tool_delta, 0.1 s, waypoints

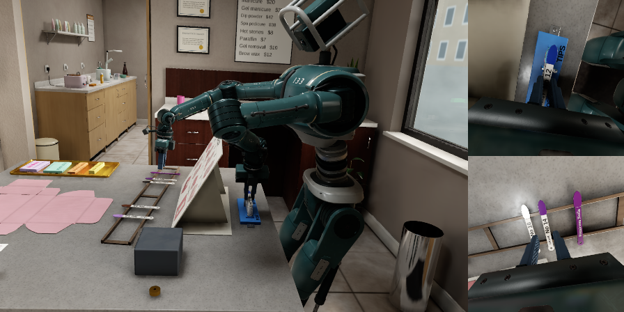R -284 468 1438, -10 100 1, 5 -1 100, 29. L 80 482 1177, -1 96 28, 100 0 4, 12. Base. Camera 547, 1 28 96, 100 -5 0

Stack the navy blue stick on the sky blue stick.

R500500500 L500500500500499501516 B500500500
